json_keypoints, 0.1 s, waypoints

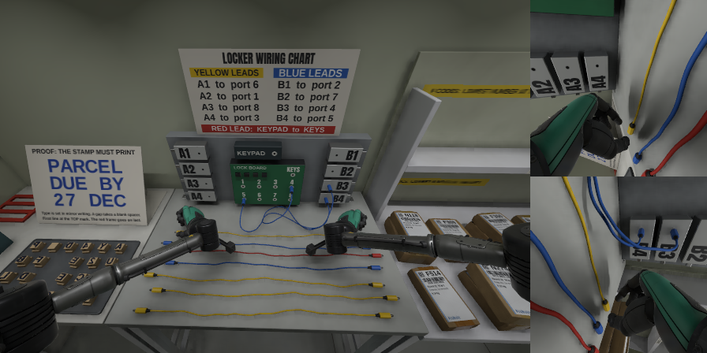R 528 -317 31, 2 -77 -64, 100 -1 5, 13, tips 15 27 124, 15 67 126, 6 44 74, -10 40 66, -21 39 60. L 546 282 31, 6 77 -63, -100 4 -6, 13, tips 15 -28 125, 15 -66 126, 6 -44 74, -10 -40 66, -21 -39 59. Base. Head 0 36. Camera 111 0 609, 78 0 -63, 0 -100 0
{"right": {"points": [525.2, -224.7, 107.4, 511.6, -316.7, 29.9, 544.3, -317.2, 31.6], "thumb": [14.7, 27.3, 124.3], "index": [14.9, 66.5, 125.9], "middle": [6.1, 43.6, 73.9], "ring": [-9.8, 40.2, 66.0], "little": [-21.0, 38.8, 59.6]}, "left": {"points": [537.9, 189.5, 107.1, 529.4, 282.6, 30.2, 561.9, 281.5, 32.1], "thumb": [15.1, -27.5, 124.6], "index": [15.3, -66.4, 125.6], "middle": [5.8, -43.8, 73.9], "ring": [-9.8, -40.4, 66.2], "little": [-21.0, -39.0, 59.2]}, "base": [0.0, 0.0, 0.000], "head": [0.000, 0.627]}

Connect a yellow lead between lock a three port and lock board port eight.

{"right": {"points": [525.9, -224.2, 91.8, 512.6, -316.3, 14.3, 544.6, -316.7, 15.9], "thumb": [14.8, 27.4, 124.3], "index": [14.7, 66.2, 125.8], "middle": [5.8, 43.1, 73.4], "little": [-21.6, 38.7, 59.6]}, "left": {"points": [537.2, 189.3, 91.2, 529.9, 282.7, 14.5, 562.5, 281.1, 16.4], "thumb": [14.3, -28.1, 124.5], "index": [14.6, -66.3, 125.8], "middle": [5.7, -43.9, 74.1], "ring": [-9.9, -40.3, 65.8], "little": [-21.6, -39.5, 58.7]}, "base": [0.2, 0.4, 0.000], "head": [0.018, 0.627]}
